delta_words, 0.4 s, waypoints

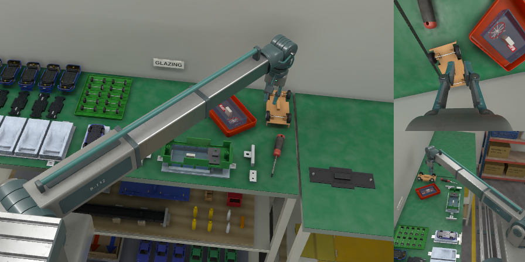R 332 1216 1264, -1 100 0, -94 -1 33, 19. Base. Camera 1337, 4 74 67, 100 -5 0

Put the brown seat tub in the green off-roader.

R right 47 down 14 away 52 ccw 14
